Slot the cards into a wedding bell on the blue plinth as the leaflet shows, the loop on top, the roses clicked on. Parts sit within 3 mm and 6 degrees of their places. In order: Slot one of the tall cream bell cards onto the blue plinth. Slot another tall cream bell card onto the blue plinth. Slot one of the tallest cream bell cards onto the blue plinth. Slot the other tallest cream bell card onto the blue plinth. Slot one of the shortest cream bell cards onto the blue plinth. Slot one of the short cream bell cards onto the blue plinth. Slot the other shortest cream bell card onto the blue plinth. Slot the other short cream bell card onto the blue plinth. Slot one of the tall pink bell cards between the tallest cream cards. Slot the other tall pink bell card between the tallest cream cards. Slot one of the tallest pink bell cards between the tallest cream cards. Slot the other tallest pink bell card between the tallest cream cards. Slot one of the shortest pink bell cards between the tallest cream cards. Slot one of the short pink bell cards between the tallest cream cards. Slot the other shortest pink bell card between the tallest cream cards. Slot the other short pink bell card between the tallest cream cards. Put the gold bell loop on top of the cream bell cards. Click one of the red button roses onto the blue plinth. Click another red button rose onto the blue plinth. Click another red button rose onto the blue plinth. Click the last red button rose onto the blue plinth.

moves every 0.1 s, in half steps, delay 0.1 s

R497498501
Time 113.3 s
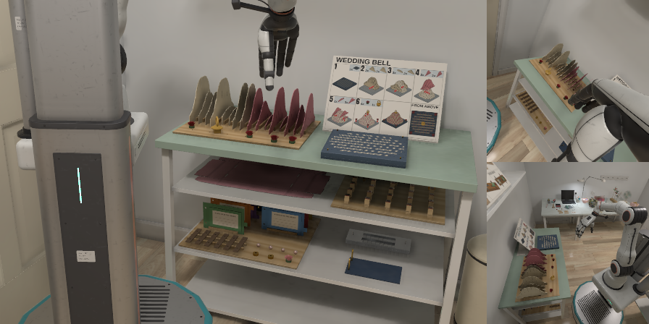C520 R517574620500600500498500600137t521485675i530648677m506649678r482650673l460647646e428483619

Ri499500500m500498500
Ri497500500m500473498r500485502l500497502
Ri494500500m501437479r501441491l502469509
Ri493500499m502423446r502417458l509424494
Rm503446440r503431425l510415454
Rm502479458r502470435l506447436
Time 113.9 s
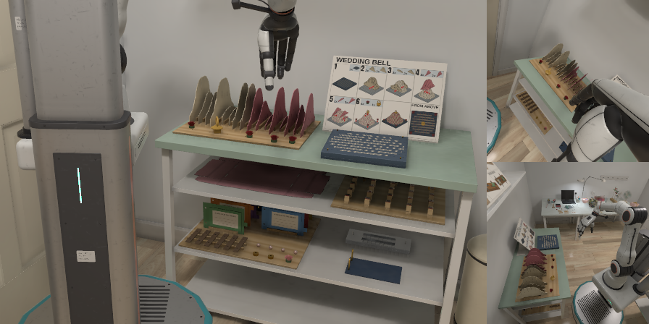C520 R516574620500600500498500600103t521484675i523645677m507572639r484572645l466586649e428483619

Rl501487453
Rm500499491r501500492l500501479
Ri500501500m500500494r501500498
R499494502t500506501i500496500l501501495
R499484502t500511501i500490500r500500499
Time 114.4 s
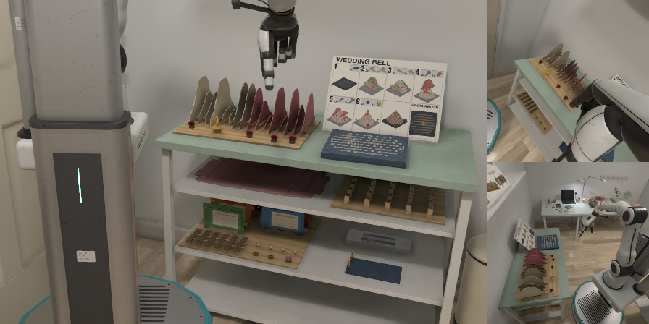C520 R516574620500600500498500600097t521484675i522643678m509562607r486557595l469555587e428483619

R499484504t500513501i500488500
Rt500513500i500489500
R497498501t500512500i500488500
Rt500512500i500488500
Rt500513500i500489500
